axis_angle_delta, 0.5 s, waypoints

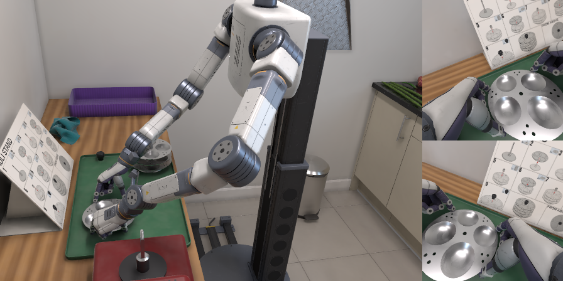R 554 86 18, 0 35 -94, 100 0 0, 61, tips 12 -5 125, 13 99 126, 7 43 66, -9 40 59, -21 39 53. L 554 232 20, 0 -35 -94, -100 -1 0, 59, tips 12 3 125, 14 -97 126, 6 -44 67, -10 -40 59, -21 -40 53. Base. Camera 466 1201 862, -20 -86 -48, -98 19 6

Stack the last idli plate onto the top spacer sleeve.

right position: -1.4 -3.5 4.6; rotation: 0.91 -0.32 -0.26 0.4; gripper: 4.7; thumb: 0.5 0.7 0.2; index: 0.2 -0.7 0.2; middle: 0.0 0.1 -0.3; ring: -0.1 0.2 -0.2; little: 0.0 0.1 -0.2
left position: -2.3 -4.4 4.5; rotation: -0.84 -0.13 0.52 0.9; gripper: 4.4; thumb: 0.4 -0.6 0.1; index: 0.2 0.6 0.1; middle: 0.0 -0.1 -0.3; ring: 0.0 -0.1 -0.1; little: 0.0 -0.1 -0.2
base: 0.0 0.0 0.0
